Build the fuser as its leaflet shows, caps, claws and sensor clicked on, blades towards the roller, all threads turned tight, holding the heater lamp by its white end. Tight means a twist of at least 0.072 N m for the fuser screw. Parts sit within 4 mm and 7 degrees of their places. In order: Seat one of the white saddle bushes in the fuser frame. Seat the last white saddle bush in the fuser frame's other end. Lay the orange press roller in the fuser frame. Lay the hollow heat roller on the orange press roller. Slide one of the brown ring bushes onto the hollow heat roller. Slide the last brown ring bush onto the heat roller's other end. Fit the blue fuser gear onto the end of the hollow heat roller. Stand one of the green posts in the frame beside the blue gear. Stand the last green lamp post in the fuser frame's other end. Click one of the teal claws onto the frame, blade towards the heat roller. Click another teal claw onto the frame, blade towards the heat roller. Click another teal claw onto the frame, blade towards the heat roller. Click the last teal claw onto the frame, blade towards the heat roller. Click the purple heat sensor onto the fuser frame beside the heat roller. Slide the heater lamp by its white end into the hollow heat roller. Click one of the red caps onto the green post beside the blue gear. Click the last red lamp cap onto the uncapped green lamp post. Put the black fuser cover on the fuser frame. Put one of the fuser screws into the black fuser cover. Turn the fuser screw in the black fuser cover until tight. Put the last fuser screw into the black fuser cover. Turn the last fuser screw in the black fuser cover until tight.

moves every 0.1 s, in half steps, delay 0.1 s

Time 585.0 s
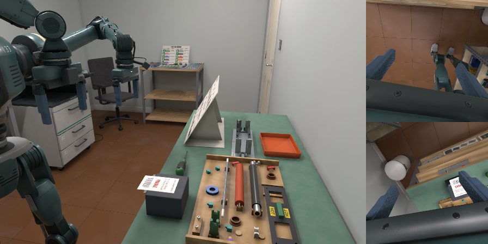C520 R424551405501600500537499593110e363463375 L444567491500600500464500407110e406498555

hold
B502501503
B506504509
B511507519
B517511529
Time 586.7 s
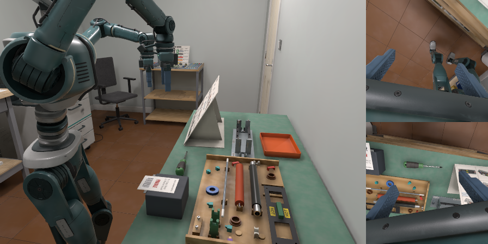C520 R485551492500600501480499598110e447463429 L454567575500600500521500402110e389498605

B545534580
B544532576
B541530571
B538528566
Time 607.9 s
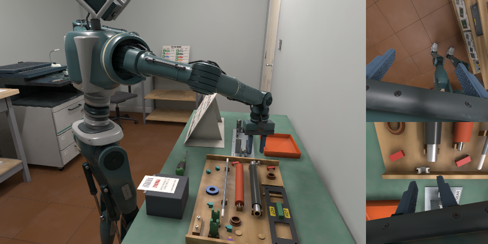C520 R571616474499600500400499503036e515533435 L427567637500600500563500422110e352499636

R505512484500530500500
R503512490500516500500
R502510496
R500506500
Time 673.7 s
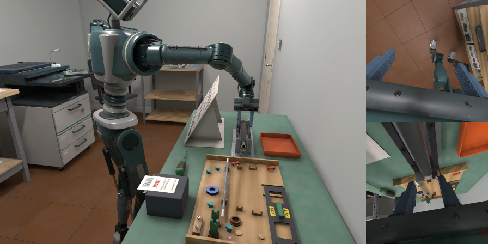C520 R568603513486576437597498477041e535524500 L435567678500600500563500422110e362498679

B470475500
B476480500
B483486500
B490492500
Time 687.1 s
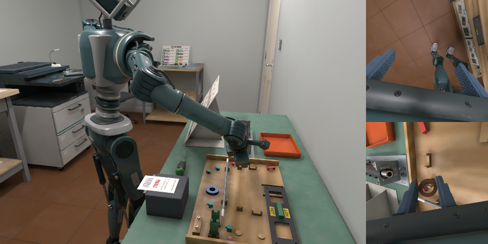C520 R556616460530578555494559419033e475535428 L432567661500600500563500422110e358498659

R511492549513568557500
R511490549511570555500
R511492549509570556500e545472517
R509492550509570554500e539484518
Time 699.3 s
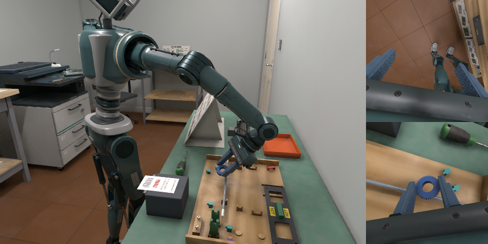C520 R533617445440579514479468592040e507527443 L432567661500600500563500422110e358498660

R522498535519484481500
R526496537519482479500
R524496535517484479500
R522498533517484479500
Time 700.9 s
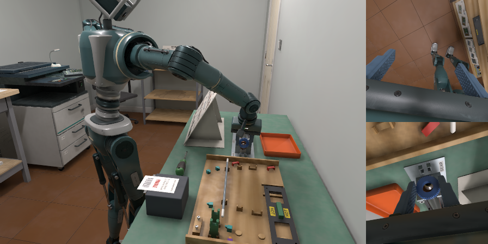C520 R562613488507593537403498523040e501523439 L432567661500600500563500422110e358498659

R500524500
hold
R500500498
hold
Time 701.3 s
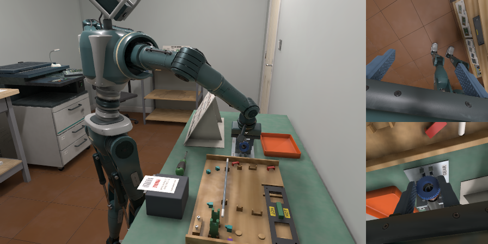C520 R563618488508592537402500522040e503524440 L432567661500600500563500422110e358498659

R500500500
R500504508502500500500
R501506514
R501506514
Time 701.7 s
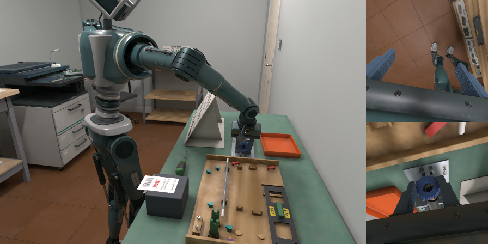C520 R563618489509592538402500522040e503524440 L432567661500600500563500422110e358498659

R503502512
R502504508500498500500
R500506504502498500500
R500506504508500500500
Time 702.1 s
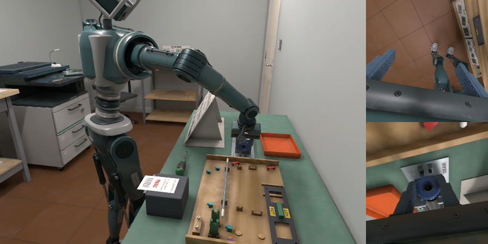C520 R563619491508592538402500521040e504525441 L432567661500600500563500422110e358498659

R500506506516500497500
R500506508526500495500
R503506510530500494500
R502506508526500497500
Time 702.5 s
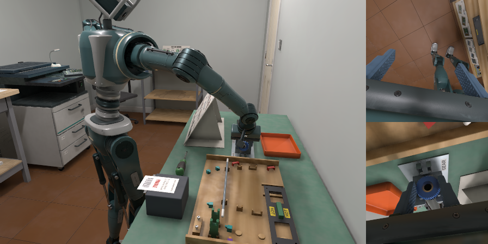C520 R563619492511585551402500521040e504525441 L432567661500600500563500422110e358498659

R502504506518500497500
R500504502510502497500
hold
R500502500500500500500
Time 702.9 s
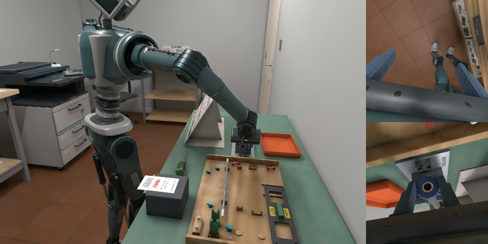C520 R564619493513579560402500522040e504526441 L431567661500600500563500422110e358498659

hold
hold
R500502502
R500502504
hold
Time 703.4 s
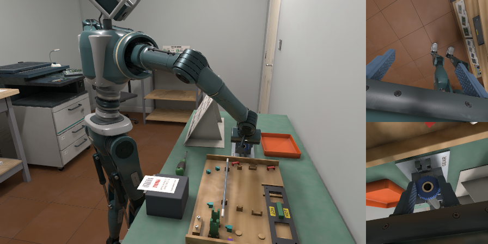C520 R564619493513579560402500521040e504526441 L431567661500600500563500422110e358498659

R500502504
hold
hold
R500502502500500500510
R500502502500500500509
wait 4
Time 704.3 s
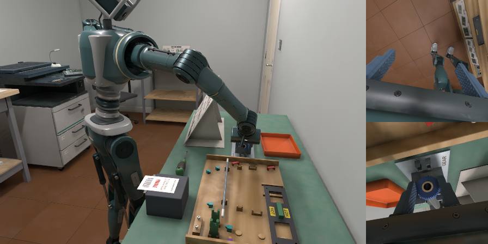C520 R564619494513579560402500521040e504526441 L431567661500600500563500422110e358498659

hold
hold
hold
hold
R498478492
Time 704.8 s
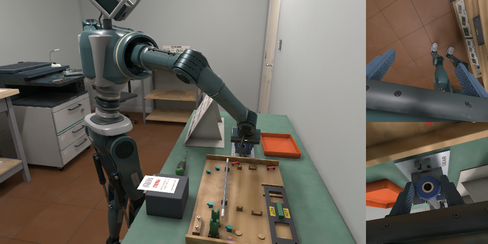C520 R564620494513579560402500521049e505526441 L432567661500600500563500422110e358498659

R497456484500500500487
R495446480
R493452480498500500500
R488466465494500500500e467486478
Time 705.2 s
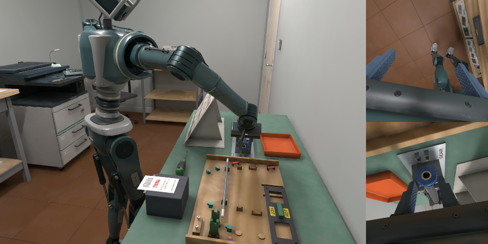C520 R563611491513579560402500521036e500523438 L431567661500600500563500422110e358498659

R479480445490500503500e463486478
R474486433490500503500
R472488431488500503500
R470492426488498503500
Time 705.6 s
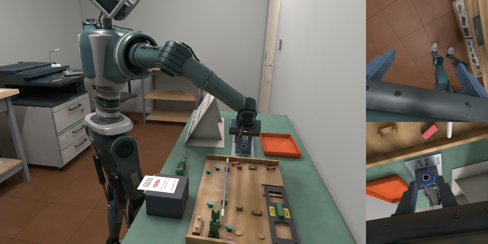C520 R559607479512583555402500522036e493519434 L432567661500600500563500422110e358498660

R467498416486500503500
R462500396482500503500
R455500380480500505500e457480486
R451500373478500505500e457480488
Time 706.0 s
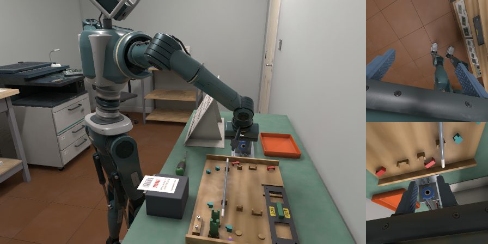C520 R551606460510589545402501521036e485514431 L432567661500600500563500422110e358498660

R449500371478500505500e461482490
R449500371478500505500e470482494
R451500371478500505500e474486495
R451500371478500505500e478494495
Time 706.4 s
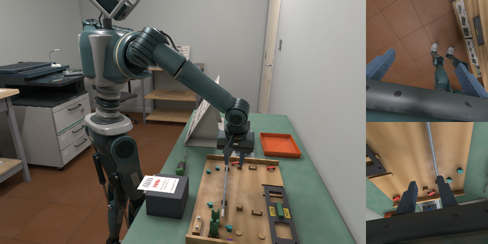C520 R540606433507595530402500522036e477510429 L432567661500600500563500422110e358498659

R451498371478500505500
R451500375478498503500
R453498382478500503500
R463500404482500503500
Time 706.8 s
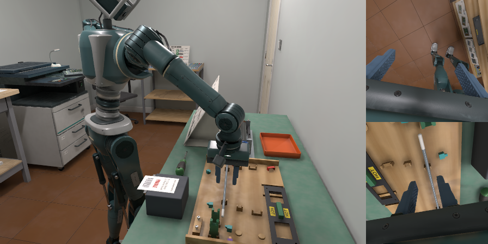C520 R529605406504599516402500521036e473509428 L432567661500600500563500422110e358498660

R472502423486500503500
R474514427488500503500e502524496
R472524423486500503500e506534496
R472528427486500503500e508534498
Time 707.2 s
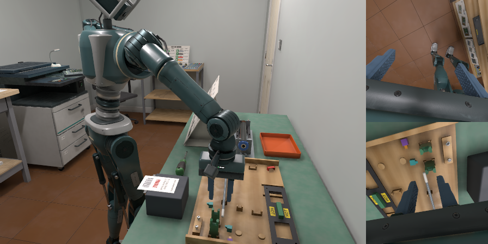C520 R523607389502600506402500521036e473512428 L432567661500600500563500422110e358498660

R477524441490500503500
R488518465494500502500
R495514486
R500508498498500500500
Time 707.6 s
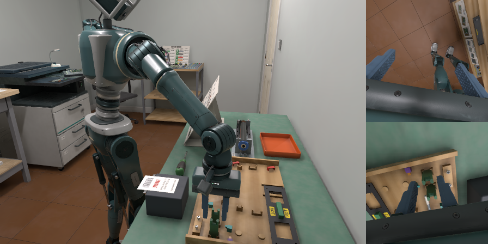C520 R519611379500600500402500521036e475519427 L432567661500600500563500422110e358498659

hold
hold
hold
R500508500
R500516500
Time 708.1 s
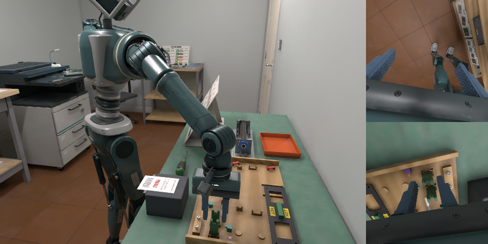C520 R519612379500600499402500521036e475519427 L432567661500600500563500422110e358498659

R500526500
R500530500
R500528502
R500522502
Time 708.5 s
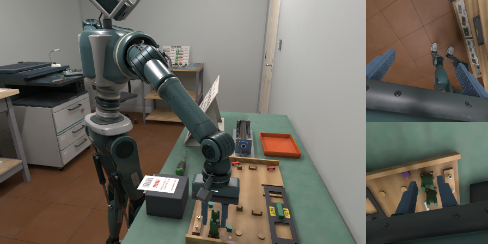C520 R518617378500600499402500521036e476523427 L432567661500600500563500422110e358498659

R500514500
hold
hold
R500500500500500500464
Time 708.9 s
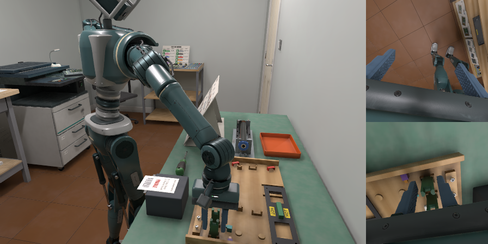C520 R519620379500600499402500521036e477525428 L432567661500600500563500422110e358498659

hold
hold
hold
hold
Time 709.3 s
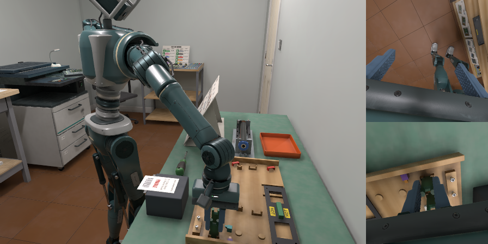C520 R519620379500600499402500521022e477525428 L432567661500600500563500422110e358498659

hold
R498480500
R498464500
R498466500
R502478504
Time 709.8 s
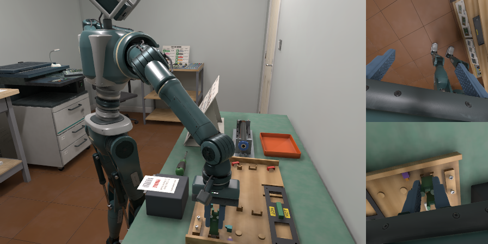C520 R518616378500600499402500521021e476522427 L432567661500600500563500422110e358498659

R507470518
R514454535
R526446565e484432505
R537452592e491432511
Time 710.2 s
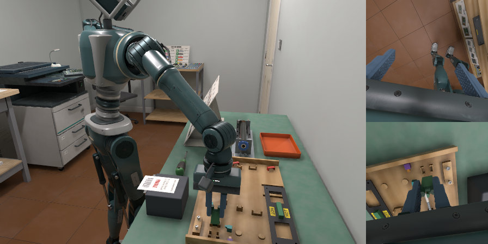C520 R520609382500600499402500521021e474514428 L432566660500600500563500422110e358498659

R544470612e503442514
R547486618e515454517
R549496621e525468517
R547498622e531476516
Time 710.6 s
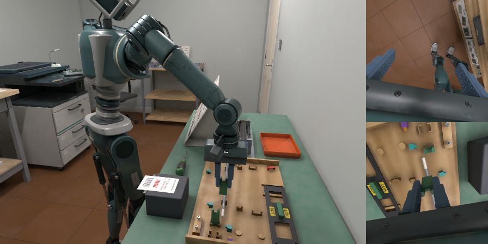C520 R529602404500600499402500521021e475502430 L432567661500600500563500422110e358498660

R547498622e535484516
R547498622e539490516
R549498621e541500516
R549498621e545510515
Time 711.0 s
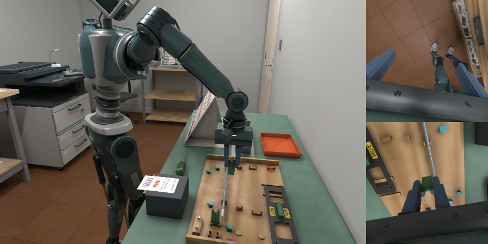C520 R539602429500600499402500521021e482498434 L432567661500600500563500422110e358498660

R547496620500502500500e545520513
R547496620
R547498622
R547498620
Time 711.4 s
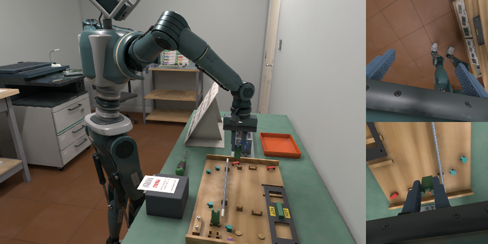C520 R549601454500600499402500522021e491501437 L432567661500600500563500422110e358498659

R547498618
R544498610
R537508590
R528520567
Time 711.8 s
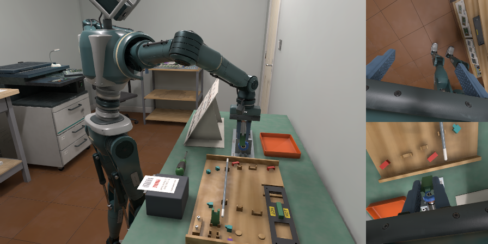C520 R559601479500600499402500522021e503515441 L432567661500600500563500422110e358498659

R516544539
R507562518
R502562504
R500548502
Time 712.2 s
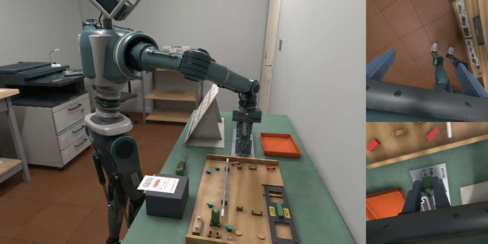C520 R563609489500600499403500522021e509526445 L432567661500600500563500422110e358498659

R500524500
R498508500
hold
hold
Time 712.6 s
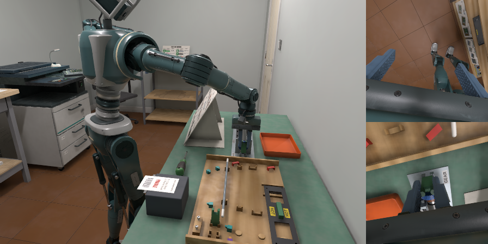C520 R563616489500600499403500522021e510529446 L432567661500600500563500422110e358498659

R500508506
R503516510502502500500
R502518508
R500514502
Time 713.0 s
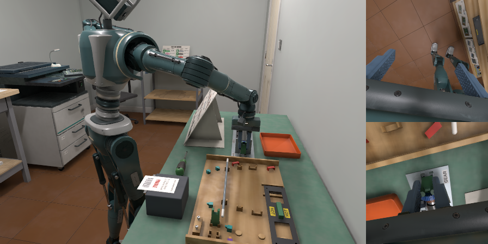C520 R563618490500600500403500523021e510531447 L432567661500600500563500422110e358498659

R498508500
hold
hold
R500510500
R500518500
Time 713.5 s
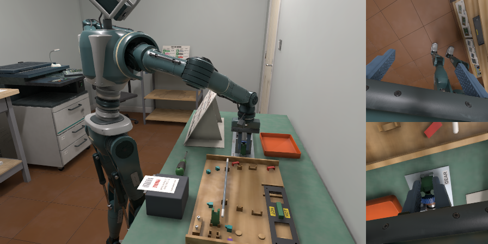C520 R563619490500600500403500523021e510532447 L432567661500600500563500422110e358498659

R500516500
hold
hold
hold
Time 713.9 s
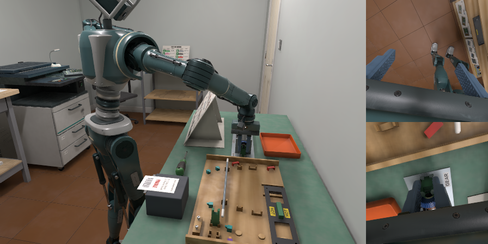C520 R563622490500600500403500523021e511533448 L431567661500600500563500422110e358498659

hold
R500502500500500500510
hold
hold
hold
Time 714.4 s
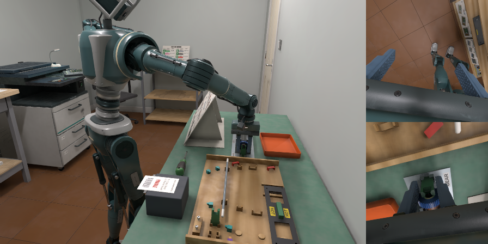C520 R563622490500600500403500523031e511533448 L432567661500600500563500422110e358498659

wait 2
R500476500
R500452500
R500438498
R498442494500500500505
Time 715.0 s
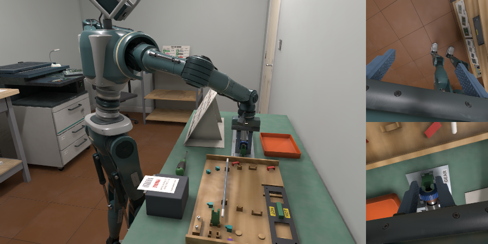C520 R563616490500600500403500523031e510531447 L432567661500600500563500422110e358498659

R493460478
R484478459
R470488430
R460488402500498500500e454420473
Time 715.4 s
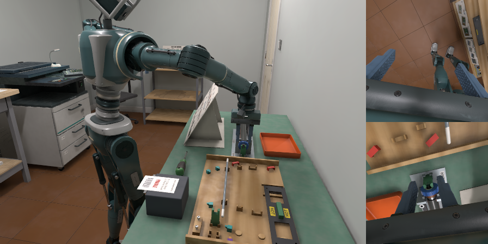C520 R560608484500600500403500523036e507522443 L432567661500600500563500422110e358498659

R453490384
R449492379
R449496377
R451496377
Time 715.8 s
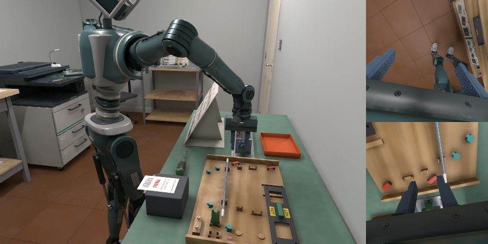C520 R550606460501600500402501522036e497506439 L432567661500600500563500422110e358498660

R451498377e453470487
R449498377e453482483
R449498377e455492483
R451498377e457500482
